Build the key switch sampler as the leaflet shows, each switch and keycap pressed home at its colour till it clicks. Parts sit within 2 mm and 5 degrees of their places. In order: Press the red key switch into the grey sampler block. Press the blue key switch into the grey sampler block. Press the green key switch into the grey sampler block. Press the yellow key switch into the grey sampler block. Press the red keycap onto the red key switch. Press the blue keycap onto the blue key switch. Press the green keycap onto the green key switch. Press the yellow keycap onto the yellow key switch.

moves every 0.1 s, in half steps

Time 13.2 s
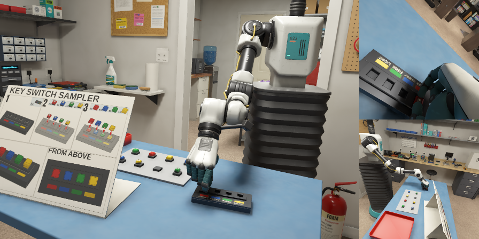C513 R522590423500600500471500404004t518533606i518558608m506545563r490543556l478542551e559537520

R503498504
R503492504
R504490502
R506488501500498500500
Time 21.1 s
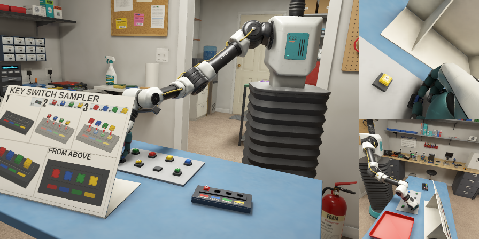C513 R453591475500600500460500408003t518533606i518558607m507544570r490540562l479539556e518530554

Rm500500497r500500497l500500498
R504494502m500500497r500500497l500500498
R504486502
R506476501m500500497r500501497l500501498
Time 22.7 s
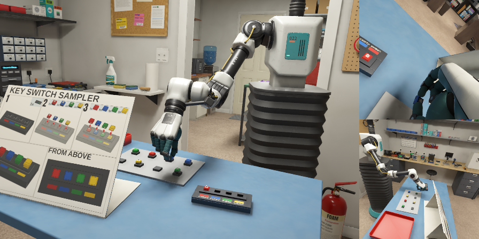C513 R498578443500600500466500406004t518533606i518558607m507545563r490543556l478542551e538541538

R593496438500496500500
R592496439499496502500
R588496444499496502500
R580498449500496500500
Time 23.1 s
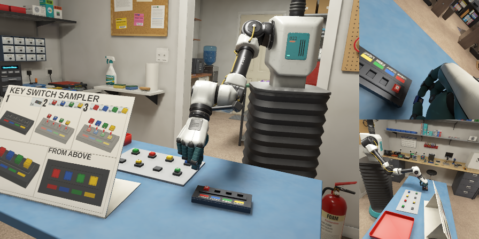C513 R517578430500600500469500405004t518533606i518558607m507545563r490543556l478542551e553541527

R569498454500496500500
R559498461
R547504470
R536510478
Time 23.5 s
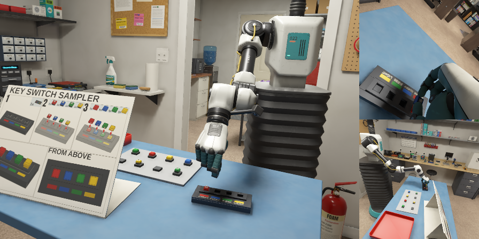C513 R528579421500600500471500404004t518533606i518558607m507545563r490543556l478542551e562538519

R521512490
R508510497
R504506502
R504500502500498500500
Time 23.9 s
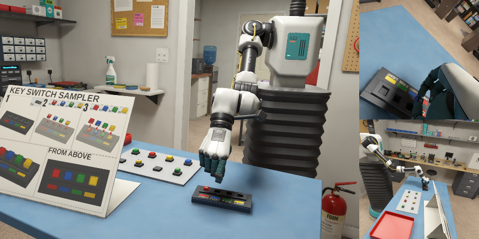C513 R529582420500600500471500404004t518533606i518558607m507545563r490543556l478542551e564538518

hold
hold
R501506503
R498516504
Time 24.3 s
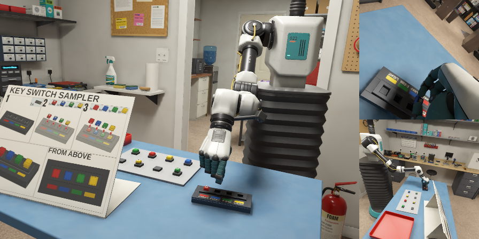C513 R529583420500600500471500404004t518533606i518558607m507545563r490543556l478542551e564537518

R498522504500498500500
R500522504
R501516503
R501514503
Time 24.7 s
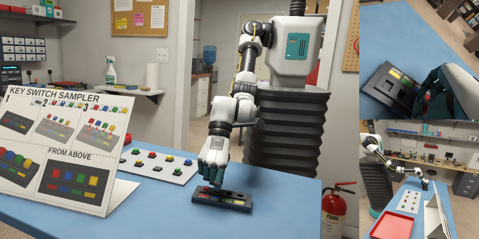C513 R529588421500600501472501404004t518533606i518558607m507545563r490543556l478542551e564538519

R502508501
R503508504
R504506502
R502504501
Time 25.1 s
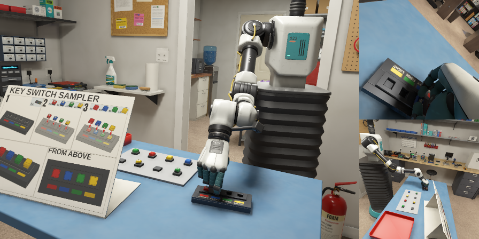C513 R529590421500600501472501404004t518533606i518558607m507545563r490543556l478542551e564538518

hold
hold
R504504502t501507496i502492496l500500501
R504508502t501512494i502488494m500500501r500500501
R504512502t502515492i503485492
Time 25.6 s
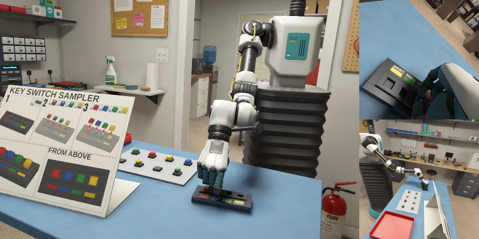C513 R529591421500600500472500404004t518533606i518558607m507545563r490543556l478542551e564537518

R504516502500500500500
R501520503m500500499
R503524504r500500499
hold
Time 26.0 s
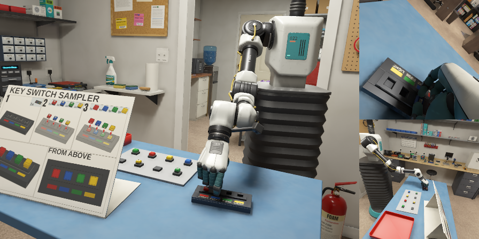C513 R529591421500600499472499404004t518533606i518559607m507545563r490543556l478542551e563537518

hold
R504516502t501512494i502489494
R504510502t501504498i501496498
R504506502t500499500i500501500
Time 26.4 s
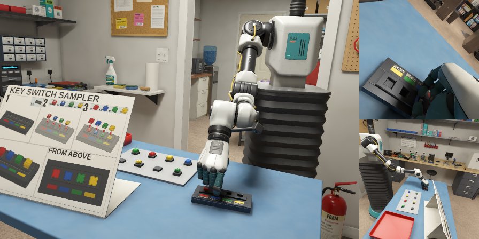C513 R529591421500600499472499404004t518533606i518559607m507545562r490543556l478542551e564537518

R504502502t500496500i500503500
R504500502t500494500i499505500
R504496502t499491501i498511501m500499505r500498503l501498503
R503488504i498512501m500499506r500498506l500499503
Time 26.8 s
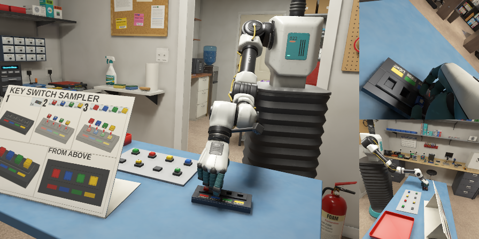C513 R529591421500600500472500404014t517526606i517566607m507544565r490542557l478541553e564538518

R500476504t499497501i498510501m500500506r500499505l501498505
R494462511i500502500m500500506r500499503l500500503
R485452521500502500500i500498500m500500506r500500502l500500503
R467454542500504500500i500497500r500500502l500500502
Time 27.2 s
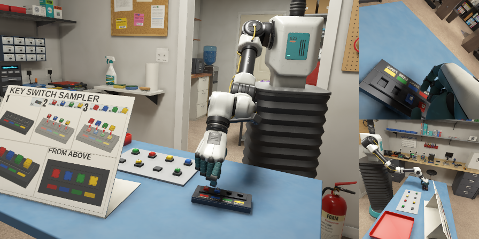C513 R526584424500600500471500404018t517525607i517570608m507544573r490541562l478540557e562539521

R453460561500506500500i500498500r500500502
R440472577500508500500r500500502
R435482581500510500500r500500502l501500501
R437496578500510500500r500500502
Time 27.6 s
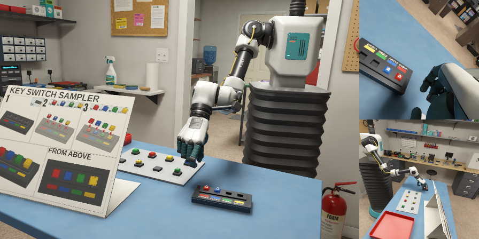C513 R513579440500600499465499406017t517525607i517569608m507544574r490541565l478540558e552545534

R445504568501508498500l500499501
R453514561503506499500r500499501l500499501
R461520550502506501500
R474524534500504500500
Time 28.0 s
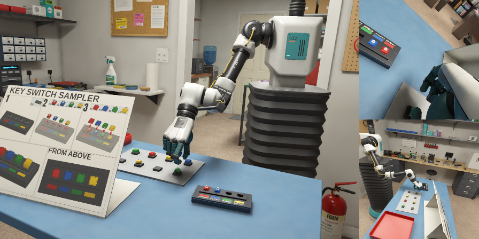C513 R504583451500600500461500408017t517525607i517569608m507544574r490540566l478539560e543547546

R485524521
R494522511
R499516506
hold
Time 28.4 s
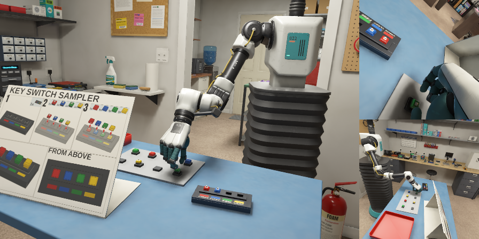C513 R502588453500600500461500408017t517525607i517569608m507544574r490540566l478539560e542548549

hold
hold
R499508502500502500500
R498518504t501505500i501495500
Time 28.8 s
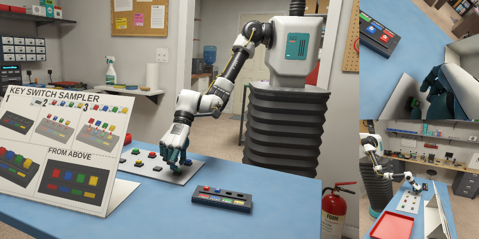C513 R502589454500600500460500408017t517525607i517569608m507544574r490540566l478539560e542548549

R501518503
R502510501i501495500
Ri500495500
Rt500501500i500495500
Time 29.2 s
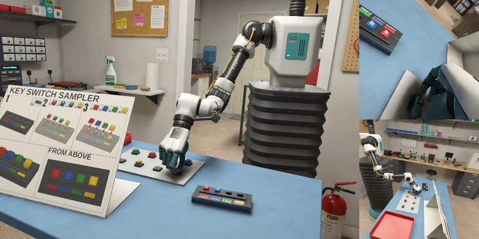C513 R502592454500600500460500408008t517530607i518562608m507544574r490540566l478539560e543548549

Rt500501500i500495500
Rt500503500i501495500
Rt500504500i501495500
Rt500504500i501495500
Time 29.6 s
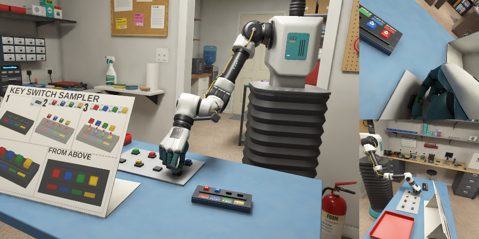C513 R502591454500600500460500408004t517532607i519558608m507544574r490540566l478539560e543548549

Rt500500499i500499499
Rt500503497i500497497m500500499r500500499l500500499
Rt501505496i501495496m500500497r500500497l501500497
R502498501t501506497
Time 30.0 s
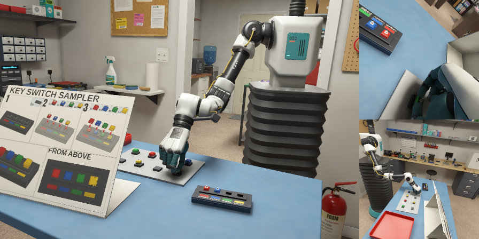C513 R502592454500600500460500408004t517533607i518558608m507544572r490540564l479539558e543548549

Ri501493497m500500497r500500497
Rm500500497r500500497l501501497
Rm500500497
Rm500500497r500500497
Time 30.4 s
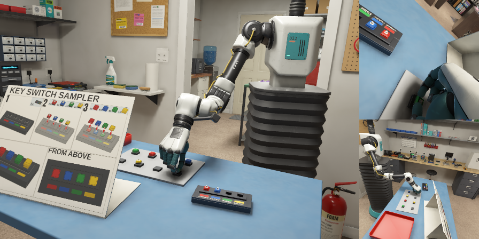C513 R502592454500600500460500408004t517533607i518558608m507544568r491540561l479540555e543548549

Rm500500497r500500497l500500498
R502496501
R502490501m500500497r500501498l500500498
R504480500
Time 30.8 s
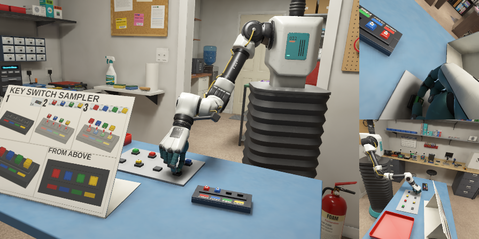C513 R502591454500600500460500408004t518533607i518558608m507544565r491540558l479540553e542548549

R510468494
R519458485499498502500m500501498r499501499l500501499
R535456466500496500500
R552458452500494500500
